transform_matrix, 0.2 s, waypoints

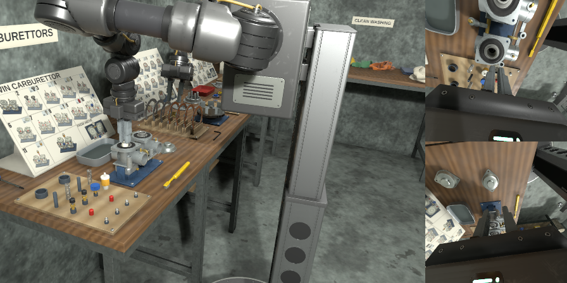R 380 -204 1049, 0 34 -94, -100 0 0, 28. L 430 96 1001, 0 0 -100, -99 14 0, 7. Base. Camera -20 986 1428, 18 -90 -40, -97 -23 6
right matrix: -0.001 -1.000 0.003 0.380 -0.941 0.002 0.339 -0.204 -0.339 -0.003 -0.941 1.049; gripper: 0.028
left matrix: -0.141 -0.990 0.002 0.430 -0.990 0.141 0.002 0.096 -0.003 -0.002 -1.000 1.001; gripper: 0.007
base: 0.000 0.000 0.000

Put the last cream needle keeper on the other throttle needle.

right matrix: -0.013 -1.000 0.008 0.380 -0.941 0.015 0.337 -0.205 -0.337 -0.003 -0.941 1.049
left matrix: -0.134 -0.991 0.000 0.436 -0.991 0.134 0.003 -0.015 -0.003 0.001 -1.000 1.021; gripper: 0.000
base: 0.000 0.000 0.001
